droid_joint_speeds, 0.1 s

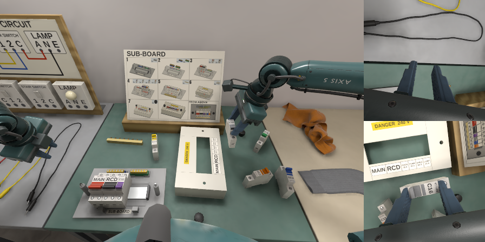R joints 103 57 -110 107 -84 64 -35, 473 -229 162, 15 22 -96, 98 -14 12, 46. L joints 91 71 -104 111 -113 68 -57, 476 363 124, 34 11 -94, 92 -24 30, 27. Torso joints 458. Base. Head -7 43. Camera 112 -11 541, 73 -9 -68, -13 -99 0

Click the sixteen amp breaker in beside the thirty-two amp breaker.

[0.18, -0.61, -0.01, 0.51, -0.56, 0.09, 1.31, 0.67, 0.00, 0.01, 0.00, 0.00, 0.01, 0.00, -0.01, 0.76, -0.004, 0.000, 0.000, 0.00, 0.00, 0.00]
